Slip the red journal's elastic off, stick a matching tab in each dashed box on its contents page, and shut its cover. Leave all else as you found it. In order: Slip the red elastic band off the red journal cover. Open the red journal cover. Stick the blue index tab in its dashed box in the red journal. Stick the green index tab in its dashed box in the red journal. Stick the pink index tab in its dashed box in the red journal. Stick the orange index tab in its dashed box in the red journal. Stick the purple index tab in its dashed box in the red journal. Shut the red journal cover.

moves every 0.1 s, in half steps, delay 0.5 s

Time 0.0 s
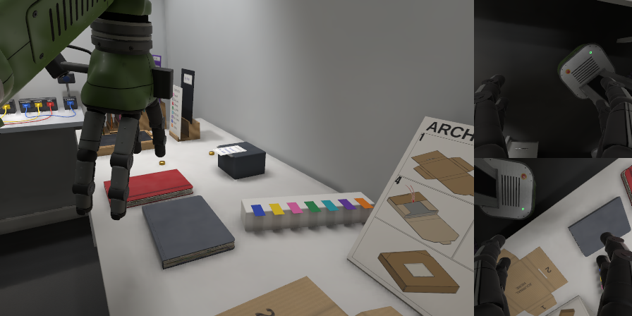C521 R467540343490599511509489599126t518426647i518574647m482574647r482426647e454509269 L382554366510600501556495417126t518574647i518426647m482426647r482574647e358514293

hold
B501502497
B502508491
L498500499 B505517481
B507525471
R490498503 B510533462
B513540454
B515547446
B517552440
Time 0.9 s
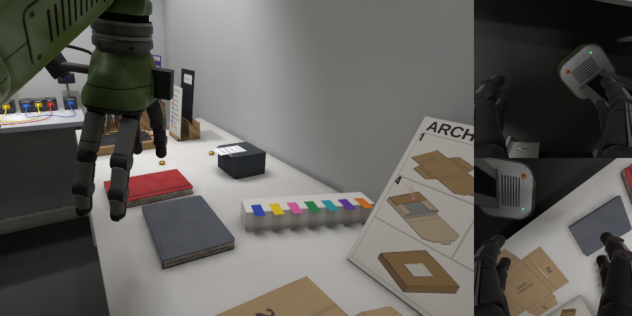C521 R467540343490599512511489599126t518426647i518574647m482574647r482426647e451509269 L382554367509600501554496416126t518574647i518426647m482426647r482574647e356514296

B519556434
B520559430
B521562426
B522564425
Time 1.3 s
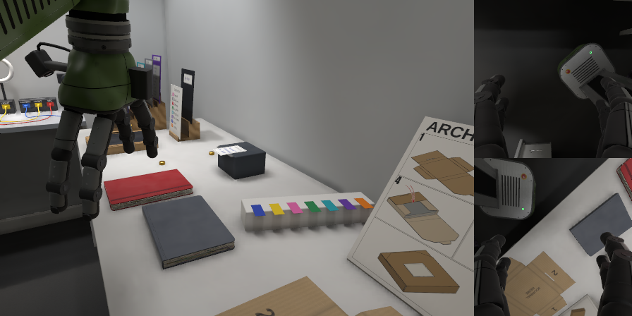C521 R460540343492599513524489596126t518426647i518574647m482574647r482426647e435509272 L379554379510600500542496410126t518574647i518426647m482426647r482574647e345514311

B523565424
B522564425
B521562427
B521560429
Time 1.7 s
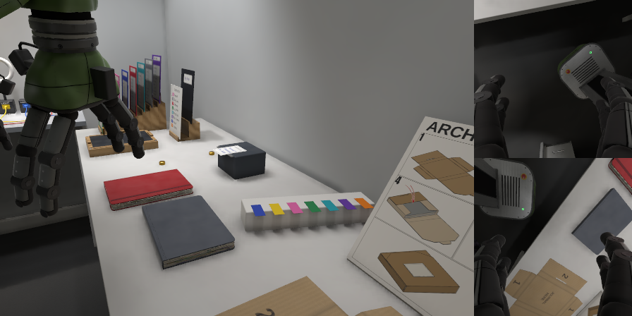C521 R451540345495599515546489588126t518426647i518574647m482574647r482426647e413509280 L381554399509600497520496402126t518574647i518426647m482426647r482574647e333514337

B519556434
B517551440
B515545447
B513539454
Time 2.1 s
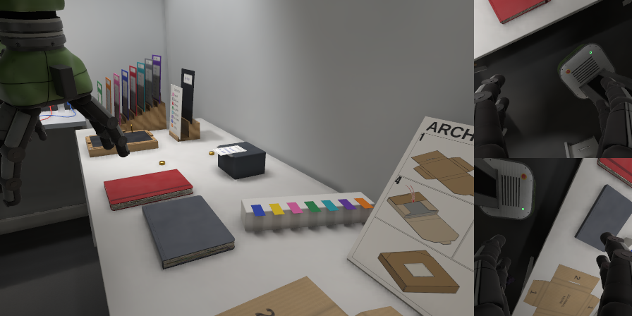C521 R443540349498599515562489577126t518426647i518574647m482574647r482426647e391509295 L385554415509599495501495400126t518574647i518426647m482426647r482574647e326514368

B510532462
B507525471
B504516481
B502508491
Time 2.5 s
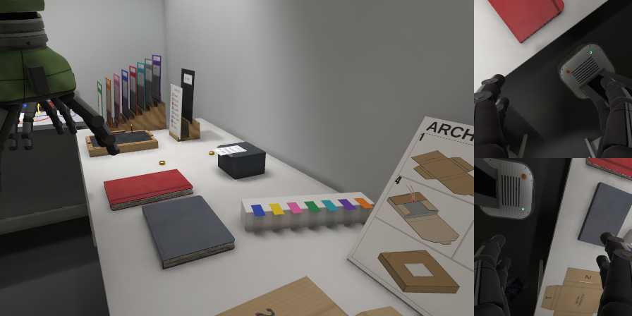C521 R437540354501599515576489564126t518426647i518574647m482574647r482426647e376509310 L393554431508599494481495402126t518574647i518426647m482426647r482574647e325514394

hold
hold
hold
hold
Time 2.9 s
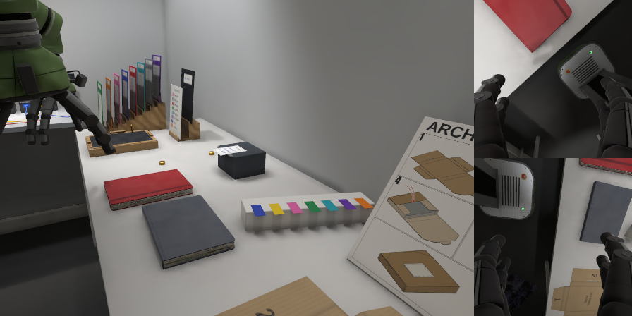C521 R435540357502599515581490558126t518426647i518574647m482574647r482426647e370509318 L397554436507599493474495404126t518574647i518426647m482426647r482574647e327514406

hold
hold
R497506501e500506500 L497506501e500506500
R498520499e500520500 L498518499e500520500
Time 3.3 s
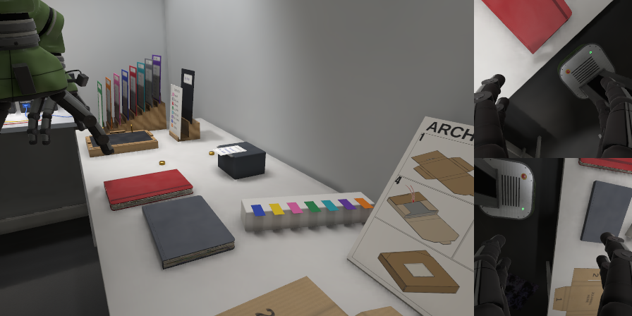C521 R435540356502599515581489557126t518426647i518574647m482574647r482426647e369509318 L397554435507600493473496404126t518574647i518426647m482426647r482574647e327514407

R499536497e500536500 L501534498e500536500
R501548498e500546500 L501548498e500546500
R500554500e500552500 L500556500e498550499
R500552500e500552500 L498554499e498550499
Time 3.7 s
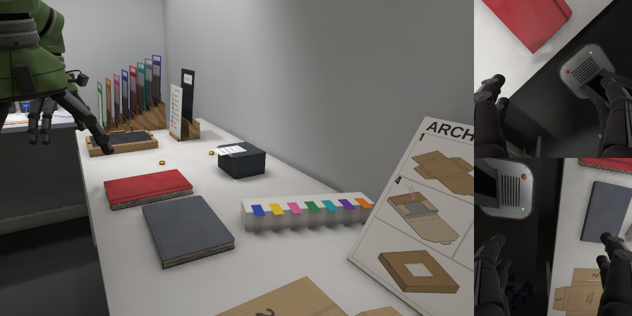C521 R435541356502599515581489557126t518426647i518574647m482574647r482426647e369510318 L397555436507600493473495404126t518574647i518426647m482426647r482574647e327514407

R498546499e500548500 L498546499e500548500
R498542499e500544500 L500542500e500544500
R498534499e500536500 L500532500e502538501
R501518498e502522501 L500516500e501526503
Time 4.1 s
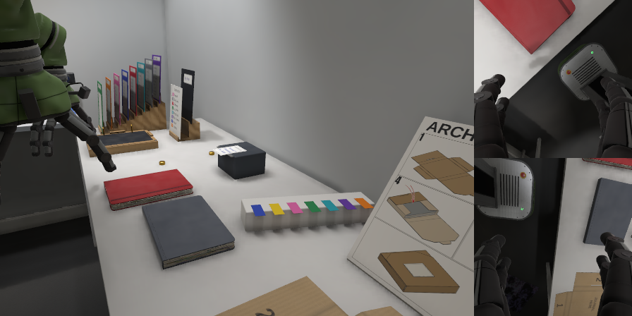C521 R435550356502599515581489557126t518426647i518574647m482574647r482426647e369519318 L397564436507600493473495404126t518574647i518426647m482426647r482574647e326523407

Le500512500
R498500499 L498500499
hold
hold
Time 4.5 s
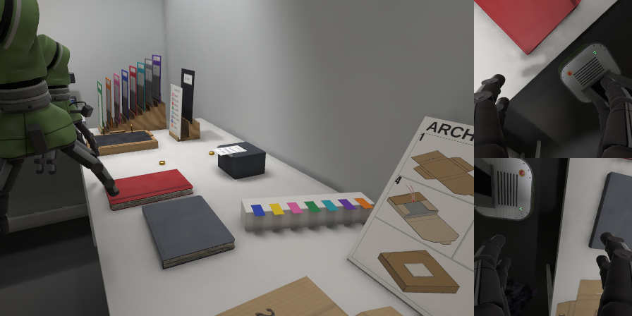C521 R435559356502599515581489557126t518426647i518574647m482574647r482426647e369529318 L397574436507600493473495404126t518574647i518426647m482426647r482574647e327533407

R504500499498498495500t500501500i500499500m500499500r500501500 L504498501
R511498498493494489500t500507500i500494500m500494500r500506500 L509498505498502499500
R523496495486488480500t500512500i500488500m500488500r500512500 L514496507
R534494493480484472500t500511500i500489500m500489500r500511500 L518494510497504497500
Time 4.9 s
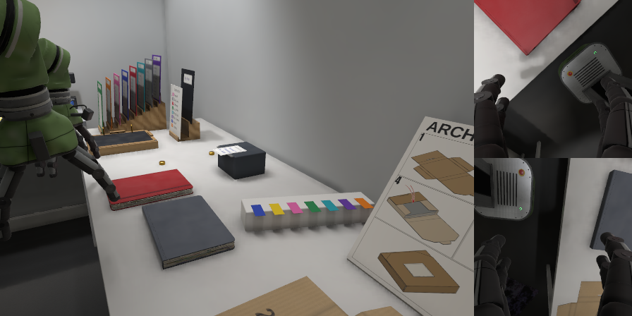C521 R435560356502599515581489557126t518426647i518574647m482574647r482426647e369530318 L397574436507600493473495404126t518574647i518426647m482426647r482574647e327534407

R548486496474478459500t500509499i500489499m500489499r500511499 L523492512495506496500
R559478499472472448500t500506500i500489500m500489500r500511500 L524492515495506496500
R563470507471470443500t500505500i500489500m500489500r500511500 L526492516495504496500
R561466515473470444500t500505500i500488500m500488500r500512500 L527492514495504496500
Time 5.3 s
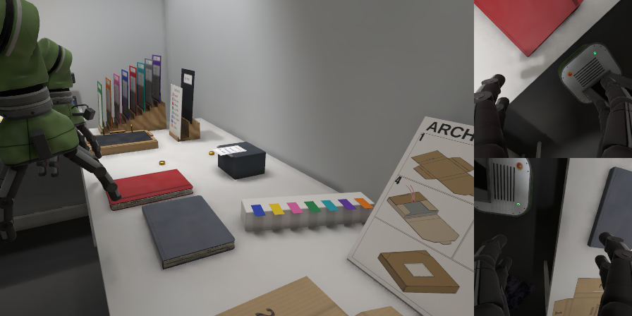C521 R438560355509599510578486562119t518433647i518567647m482567647r482433647e370531318 L399574437507599492472495404126t518574647i518426647m482426647r482574647e329534408

R553466518473472444500t500507500i500489500m500489500r500511500e495520479 L527492514496506494500
R546468520473472444500t500508500i500489500m500489500r500511500 L526492516496506494500
R537472521472468446500t500508500i500488500m500488500r500512500 L526490516496506494500
R531474521472466446500t500509500i500488500m500488500r500512500 L527490514496508494500
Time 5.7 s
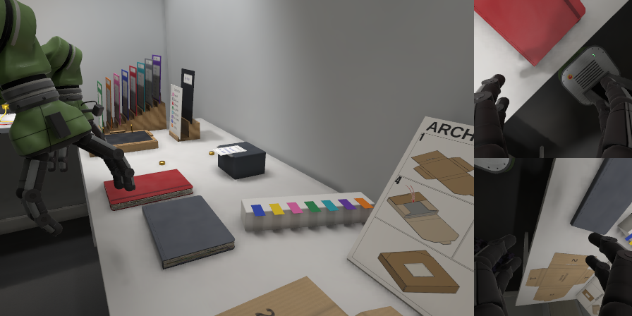C521 R451555355542591495558477578095t518443647i518554647m482554647r482446647e371536316 L404572440509599488468492405126t518574647i518426647m482426647r482574647e334533411

R522480522472466448500t500509500i500488500m500488500r500512500 L527492514496508494500
R515484524469464449500t500509500i500488500m500488500r500512500 L526494516496506494500
R505486527465462450500t500510500i500488500m500488500r500512500 L528494516494506494500
R496488530460460450500t500512500i500487500m500487500r500513500 L529492514494508494500
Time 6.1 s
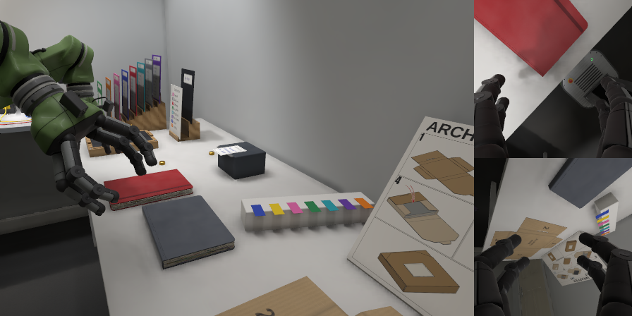C521 R462548359575566492529478593073t518452647i518541647m482541647r482459647e370540312 L410571443512598484464489407126t518574647i518426647m482426647r482574647e340532414

R486492535456456451500t500512500i500488500m500488500r500512500 L527492514494508494500
R477494541452454454500t500512500i500494500m500494500r500506500 L526494516494508492500
R466494550451452453500t500513500i500496500m500496500r500504500 L526494516493510491500
R459494556449452453500t500504500i500497499m500497499r500503499 L526494516493510491500
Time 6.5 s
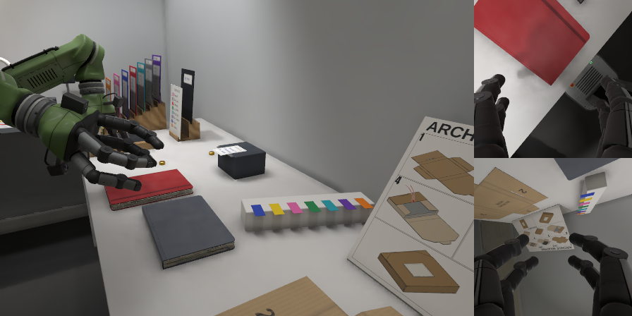C521 R467542366596529505494500600045t518464647i518525647m482525647r482475647e365543302 L417569446515596478458486410126t518574647i518426647m482426647r482574647e346531418

R455496563444450453500t500507497i500486495m500486495r500514495 L526496516493510489500
R451496568442450452500t500503500i500499500m500499500r500501500 L525498513491510489500
R449498573439452451500t500506499i500493498m500493498r500507498 L523498512491510489500
R452502572437454449500t500514495i500485492m500485492r500515492 L519500511493510489500
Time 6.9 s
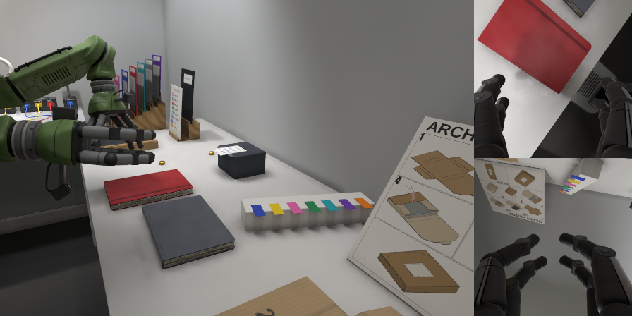C521 R463540375596505529471535589023t518478647i518517647m482517647r482483647e359542294 L423568449518595473452484414126t518574647i518426647m482426647r482574647e351530423

R461502563444458453500t500501500i500504501m500504501r500496501 L516500508494510492500
R471504553451464460500t500498502m500508503r500492503 L513500506494508492500
R479504550451466460500e507474534 L511500506494508492500e510508514
R485510550444466455500i500506502e514496539 L511504506493508489500
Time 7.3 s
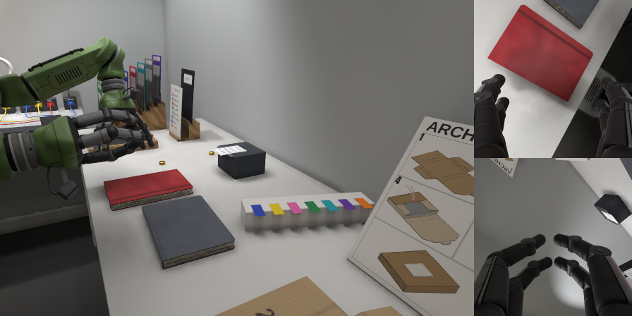C521 R451539393576494565467582546009t518485646i518509645m482509645r482491645e355540292 L429567452523591465443483420126t518574647i518426647m482426647r482574647e356529428

R494518547436466452500e525518545 L513504506491508489500e504506508
R508520539433468456500 L511504506491510489500e507504515
R519522530432470459500 L509504505493510489500
R526524522434472464500 L507506505494510487500
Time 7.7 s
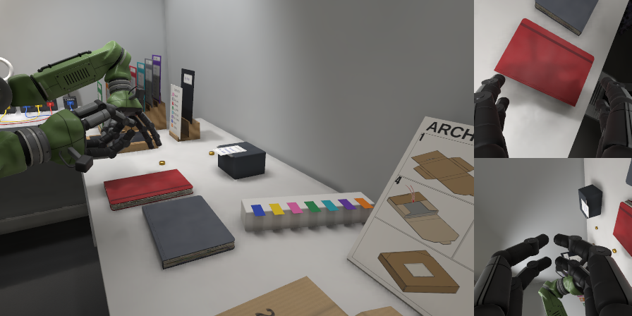C521 R444541406555502584490599504012t518485647i518513646m482514646r482486646e355534298 L433568454526587459437483424126t518574647i518426647m482426647r482574647e359530431

R529526514438476470500 L506508502494508487500
R528526512440478477500 L506508502494508487500
R522530510441482486500 L504510501494508487500
R515536512443486493500 L502510501492510487500
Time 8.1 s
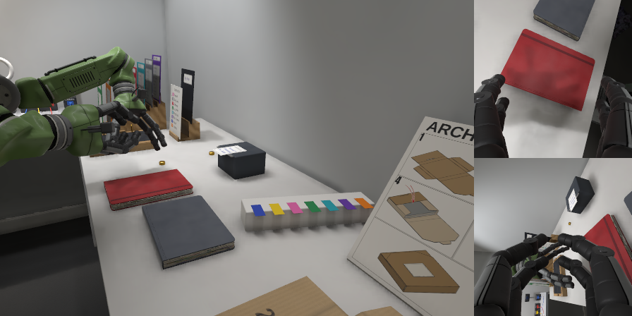C521 R446546414540530587525587458014t518485647i518515646m482515647r482486647e362535308 L435569455530582452430484430126t518574647i518426647m482426647r482574647e360531434

R504540514446488498500 L502512501492510487500
R490546516448490503500 L502512501494508487500
R476552519451494506500 L500512500494508487500
R461554522452496509500 L498512499494508487500
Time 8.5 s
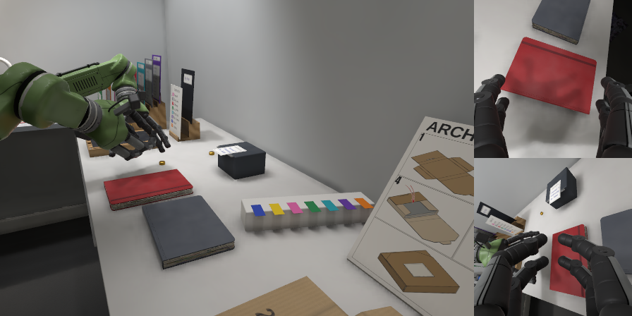C521 R451553416534556575543562434014t518485647i518515646m482515647r482485647e374533318 L437571455533578446425487435126t518574647i518426647m482426647r482574647e361533436

R448554522452498509500 L498514499494508487500
R447548518459500507500 L500514500494508487500
R449540512466500505500 L498516499494506487500
R457530508472500503500 L499514497496506488500
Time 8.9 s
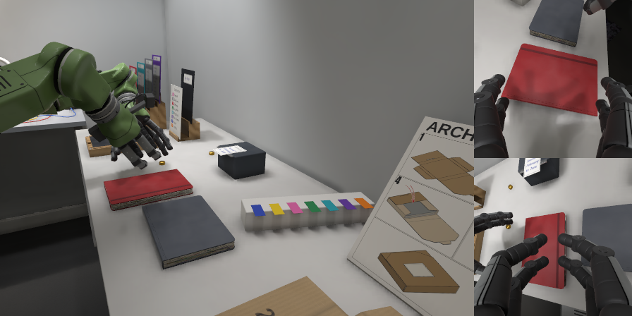C521 R450564419528581551548534419014t518485647i518515646m482515647r482485647e384529329 L437573456536571440420491441126t518574647i518426647m482426647r482574647e361534438

R466520505478500501500 L499512497495506490500
R478512501487500502500 L499508497496504492500
R486506497493500502500 L499504497498502495500
hold
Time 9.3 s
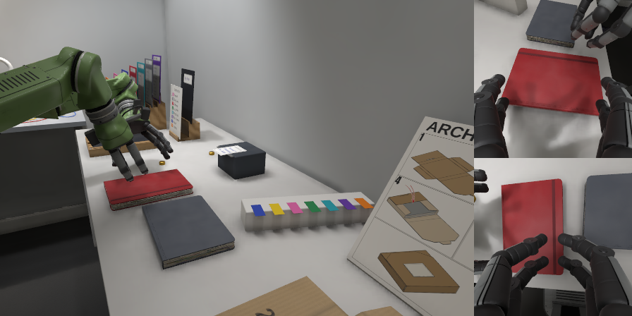C521 R440575423523594524547510412014t518485647i518515646m482515647r482485647e389526340 L438577456539564434416496446126t518574647i518426647m482426647r482574647e361536440

hold
R499500497500500500500
hold
hold
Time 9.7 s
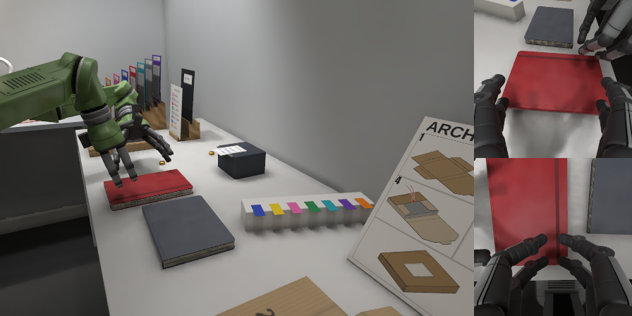C521 R434578424523597512547500412014t518485647i518515646m482515647r482485647e389524345 L437579456541560431414499449126t518574647i518426647m482426647r482574647e361537441

hold
R499496497 L499498496
R499496496 L498496495
hold
L499498497
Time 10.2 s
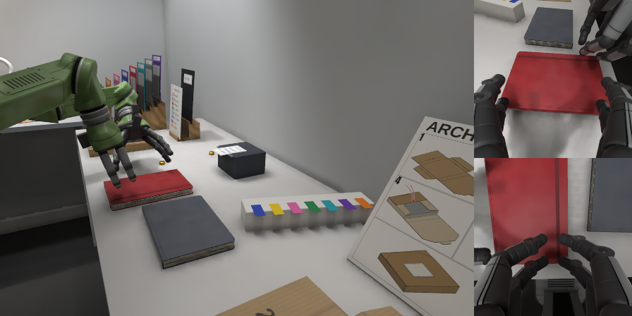C521 R434579424523597512547500412014t518485647i518515646m482515647r482485647e389524345 L437579456541560431414499449126t518574647i518426647m482426647r482574647e361537441

hold
R499500497
R501506490 L501510490
R503516478 L504526476503500499500
R504522476 L505532474
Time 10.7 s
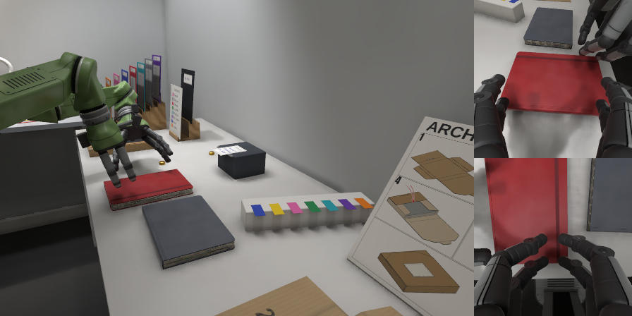C521 R434578423523597512547500412014t518485647i518515646m482515647r482485647e389524345 L437579455541560431414499449126t518574647i518426647m482426647r482574647e361537440

R503522480 L502528482
R502522488501500498500 L501524492
R500524494 L499522496
R501520496 L497522497
R502516494 Lr500497501
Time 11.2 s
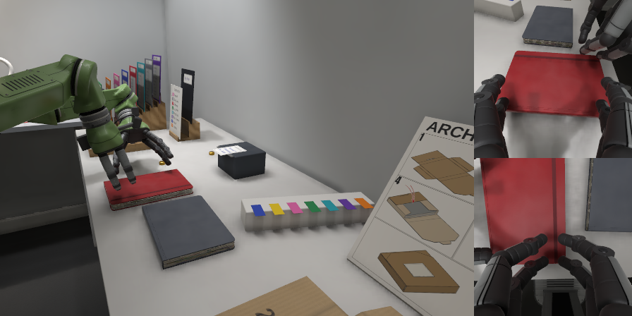C521 R435581421523597512547500412014t518485647i518515646m482515647r482485647e388525343 L438583452541560431414500449126t518574647i518426647m482426647r482574647e360539438

R505510487 Lr500496502
R508506477
R507506468 Lr500495502
R504508465 Lr500494503
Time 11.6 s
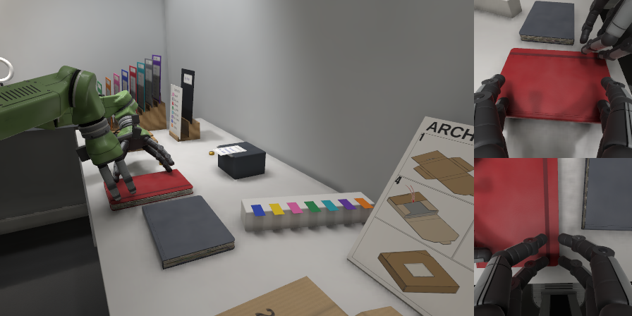C521 R435586418523596512547500412014t518485647i518515646m482515647r482485647e388527341 L439585451542560432414501448126t518574647i518426647m482426647r482577645e360540438

R498510463 Lm500498500r500493503
R495514465r500505499e486512472
R501516473497500501500r500507499e492512480 Lr500492503
R513504494504500501500r500503499e498508493 Lm500498499e497506497
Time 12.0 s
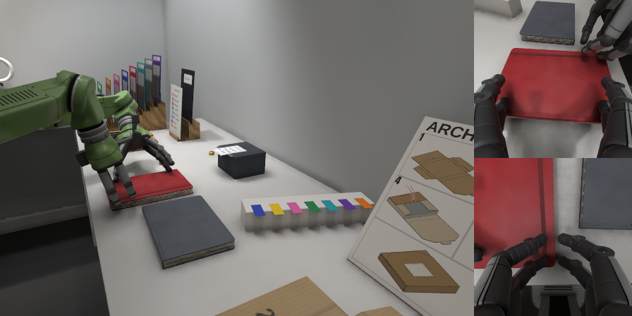C521 R436586415523596513547501412014t518485647i518515646m482515647r482483647e387528338 L439585451542560432414501448126t518574647i518426647m482427647r482577645e360540439

R525492509507500505500r500501500 Lr500492503
R535482521511500506500r500499500 Lr500491503
R550474539507500505500 L495522496500500500500
R563478556500500500500
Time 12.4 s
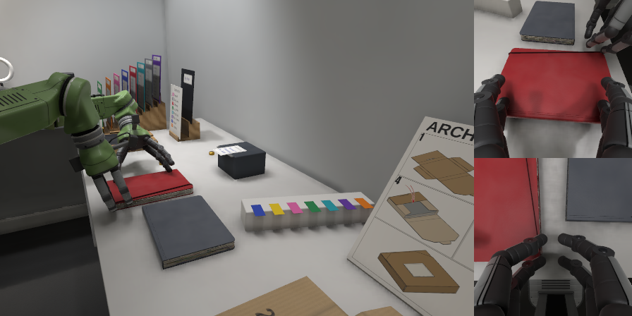C521 R435588408523596513547500412014t518485647i518515646m482515647r482484647e385530333 L439585451542560432414501448126t518574647i518426647m482427647r482577646e360540439

R575480570495500496500 Lm500499499r500490503
R579486578491500495500
R581492579491500495500 Lr500490504
R580498574495500496500 Lr500489504
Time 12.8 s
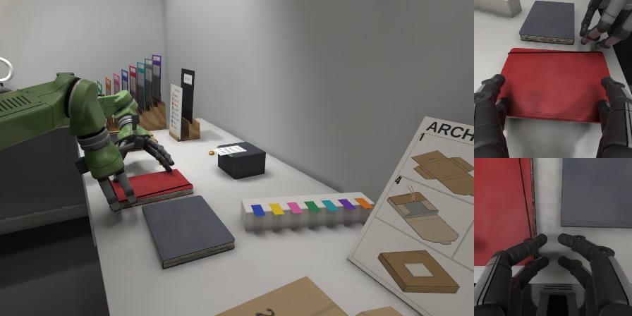C521 R441586411520596518547507412014t518485647i518515646m482515647r482486647e388529336 L439585451541560432414501448126t518574647i518426647m482426647r482576646e361540439

R573504564
R564508554501500498500 Lm500499500r500488505
R545512535 Lr500487505
R525516519
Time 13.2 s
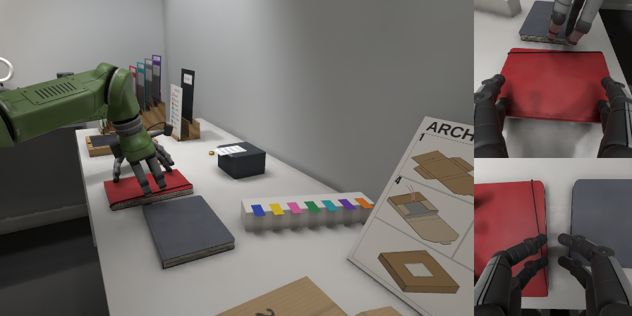C521 R459582427522597513547501412014t518485647i518515646m482515647r482485647e402523356 L439585451541560432414500448126t518574647i518426647m482426646r482576645e360540438

R509520505 Lm500499500r500486505
R502518501
R506514494 Lr500485505
R513508486
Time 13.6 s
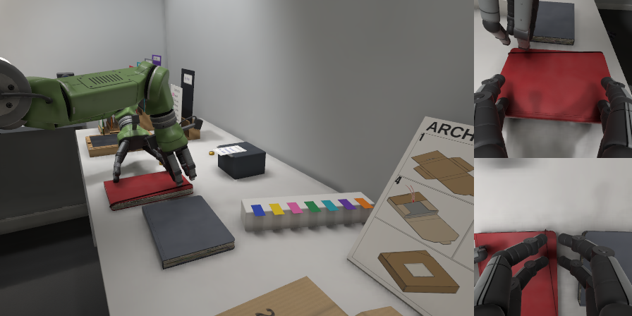C521 R471583438522597512547500412014t518485647i518515646m482515647r482485647e413517369 L439585451541560432414500448126t518574647i518426647m482426646r482576646e360540438

R520506479 Lr500485505
R527506478 Lr500485505
R530508481
R531510483r500503500 Lr500484505
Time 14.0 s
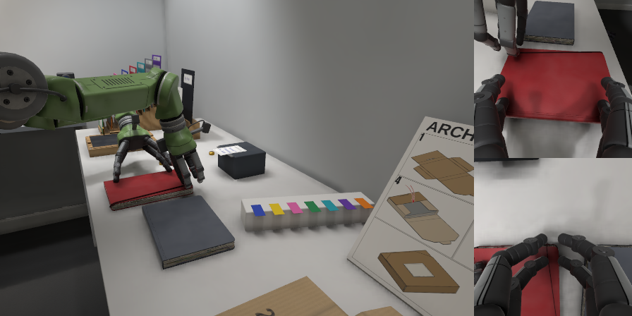C521 R473586439523597512547500412014t518485647i518515646m482515647r482485646e414518370 L439585451541560432414500449126t518574647i518426647m482426646r482576646e361540439

R526514486 Lm500501501
R515514486500500500500r500505499
R502498488508500503500r500501500
R489488483513500506500 Lm500501500r500483505
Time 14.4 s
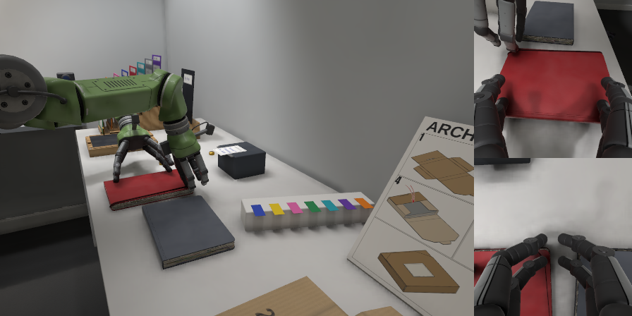C521 R478586435523596513547501412014t518485647i518515646m482515647r482482647e416518368 L439585451541560431414500449126t518574647i518426647m482425646r482575646e361540439

R486476480513500506500
R491464478511500506500m500502500 Lr500482505
R495456477m500501500
R497454478499500502500
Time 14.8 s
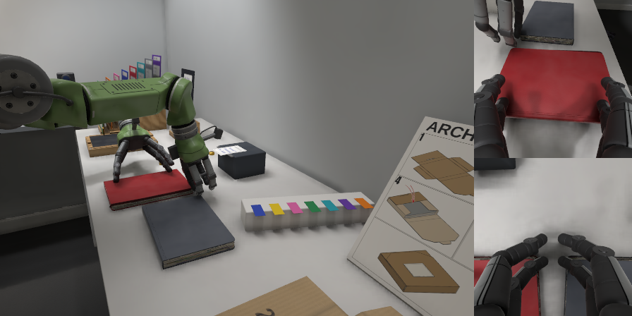C521 R482588432522597514547502412014t518485647i518515646m482513646r482486647e417519366 L439585451541560432414500448126t518574647i518426647m482426647r482576646e360540438

R499468485 Lm500502501r500481506
R502488494
R503500499498500499500
hold
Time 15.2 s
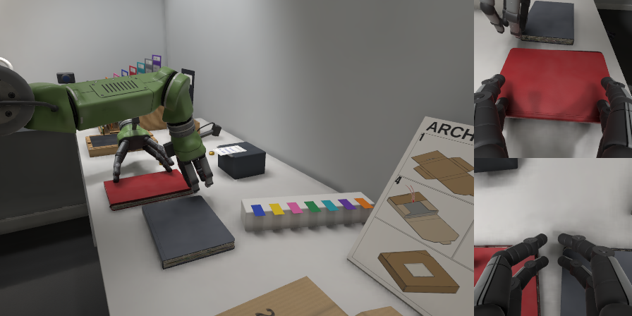C521 R479580427519596523547512412014t518485647i518515646m482515646r482485647e414520358 L439585451541560432414500449126t518574647i518426647m482425646r482575646e361540439

Rt500499500i500501500r500499500 Lm500503501r500480506
R494500500504500501500t500494500i500506500m500506500r500494500e496512492 Le496506494
R484496497511500504500t500492500i500508500m500508500r500492500
R463496491517502506500 Lr500479506
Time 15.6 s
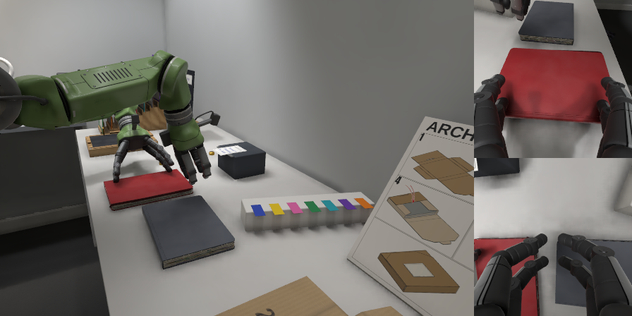C521 R479576425518596522546511412014t518485647i518515646m482515646r482485647e413519357 L439585451541560431414500449126t518574647i518426647m482425646r482575646e361540439

R439498485519502507500
R421502479519500507500
R409504477519500507500 Lm500503502r500478507
R400510478519502507500 Lm500504502
